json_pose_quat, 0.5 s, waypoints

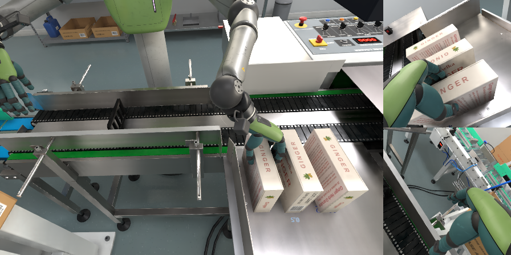R 537 -297 251, 0 0 -100, 92 39 0, 96, tips 15 -12 123, 21 106 124, 4 106 125, -13 107 122, -28 104 102. L 747 353 131, 26 -2 -97, -8 -100 -1, 40, tips 15 -16 124, 21 -72 125, 4 -72 125, -13 -71 122, -28 -71 110. Camera 1018 170 598, -66 0 -75, 7 100 -6
{"right": {"position": [0.537, -0.297, 0.251], "rotation": [0.000, -0.552, -0.834, 0.000], "gripper": 0.096, "thumb": [0.015, -0.012, 0.123], "index": [0.021, 0.106, 0.124], "middle": [0.004, 0.106, 0.125], "ring": [-0.013, 0.107, 0.122], "little": [-0.028, 0.104, 0.102]}, "left": {"position": [0.747, 0.353, 0.131], "rotation": [0.002, 0.991, -0.042, 0.130], "gripper": 0.040, "thumb": [0.015, -0.016, 0.124], "index": [0.021, -0.072, 0.125], "middle": [0.004, -0.072, 0.125], "ring": [-0.013, -0.071, 0.122], "little": [-0.028, -0.071, 0.110]}}

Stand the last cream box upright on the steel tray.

{"right": {"position": [0.537, -0.297, 0.252]}, "left": {"position": [0.746, 0.354, 0.127], "gripper": 0.039, "thumb": [0.014, -0.016, 0.124]}}
